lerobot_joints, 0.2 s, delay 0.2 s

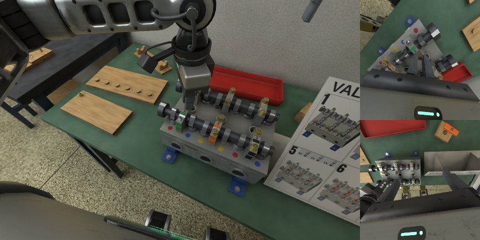R joints 128 33 -108 82 -60 98 -134, 468 -178 359, 0 0 -100, 0 -100 0, 110. L joints 89 29 -84 110 -89 95 18, 383 68 177, 0 0 -100, 89 45 0, 12. Torso joints 387. Base. Head 14 53. Camera 111 18 471, 58 15 -80, 25 -97 0
{"right_j1.pos": 128.1, "right_j2.pos": 33.2, "right_j3.pos": -108.3, "right_j4.pos": 81.9, "right_j5.pos": -59.6, "right_j6.pos": 98.3, "right_j7.pos": -134.2, "right_grip.pos": 100, "left_j1.pos": 89.3, "left_j2.pos": 28.8, "left_j3.pos": -84.3, "left_j4.pos": 110.1, "left_j5.pos": -88.8, "left_j6.pos": 95.2, "left_j7.pos": 17.8, "left_grip.pos": 11, "t1.pos": 386.6, "forward.pos": 0.0, "left.pos": 0.0, "turn_left.pos": 0.0, "pan.pos": 14.5, "tilt.pos": 53.4}

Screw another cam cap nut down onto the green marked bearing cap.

{"right_j1.pos": 128.1, "right_j2.pos": 33.2, "right_j3.pos": -108.3, "right_j4.pos": 81.9, "right_j5.pos": -59.6, "right_j6.pos": 98.3, "right_j7.pos": -134.2, "right_grip.pos": 100, "left_j1.pos": 88.5, "left_j2.pos": 28.8, "left_j3.pos": -83.5, "left_j4.pos": 110.2, "left_j5.pos": -89.3, "left_j6.pos": 95.9, "left_j7.pos": -37.6, "left_grip.pos": 0, "t1.pos": 386.6, "forward.pos": 0.1, "left.pos": 0.0, "turn_left.pos": 0.0, "pan.pos": 14.4, "tilt.pos": 53.3}
